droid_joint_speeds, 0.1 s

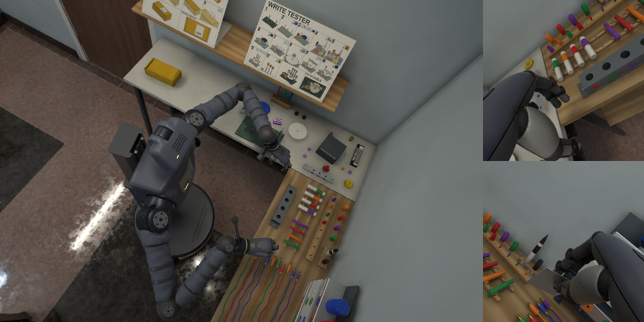R joints 50 57 -50 132 20 -62 59, 552 -166 1001, 55 15 -82, 79 20 57, 0, tips 15 42 124, 24 52 125, 5 54 125, -10 43 56, -22 42 51. L joints 69 63 -59 125 61 -80 48, 499 230 962, 0 0 -100, -99 17 0, 52, tips 15 -14 124, 24 -80 126, 6 -80 125, -10 -40 66, -21 -39 60. Torso joints 627. Base. Camera 333 -448 2324, -1 43 -90, 96 26 12

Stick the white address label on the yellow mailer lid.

[0.00, 0.01, 0.00, 0.01, 0.00, -0.01, 0.00, 1.00, 0.000, 0.000, 0.000, 0.000, 0.000, 0.000, 0.000, 0.000, 0.000, 0.000, 0.000, 0.000, 0.000, 0.000, 0.000, 0.00, 0.00, 0.00, 0.01, 0.00, 0.00, 0.00, 0.46, 0.000, 0.000, 0.000, 0.000, 0.000, 0.000, 0.000, 0.000, 0.000, 0.000, 0.000, 0.000, 0.000, 0.000, 0.000, 0.000, -0.051, 0.001, -0.51]
